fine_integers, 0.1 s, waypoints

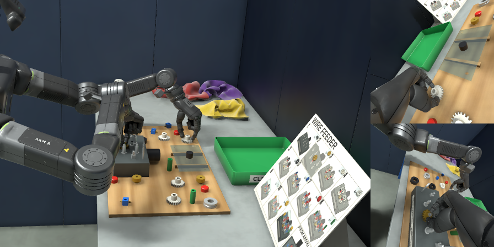R 460 34 86, 0 0 -100, 50 87 0, 4, tips 16 34 124, 15 61 125, 7 45 62, -10 43 56, -22 42 51. L 702 196 35, 0 0 -100, -84 54 0, 14, tips 15 -26 124, 15 -67 126, 6 -44 74, -10 -40 66, -22 -39 59. Base. Camera 340 -1445 762, 19 91 -38, 98 -18 8
45992,3372,8603,-8087,-30328,-16,442,1573,3363,12413,1550,6081,12536,693,4530,6234,-1012,4262,5583,-2204,4208,5069,70236,19634,3514,-14989,27567,-30,1386,1522,-2639,12432,1512,-6676,12562,627,-4374,7397,-994,-4009,6609,-2172,-3921,5939,0,0,0

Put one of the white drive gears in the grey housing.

45975,3394,8492,-8281,-30267,-8,712,1569,3138,12437,1542,6328,12551,681,4428,6352,-1025,4287,5579,-2165,4209,5057,70244,19715,3464,-15104,27565,-70,503,1524,-3217,12430,1619,-5885,12560,619,-4372,7405,-997,-4010,6620,-2152,-3922,5945,-1,1,-1
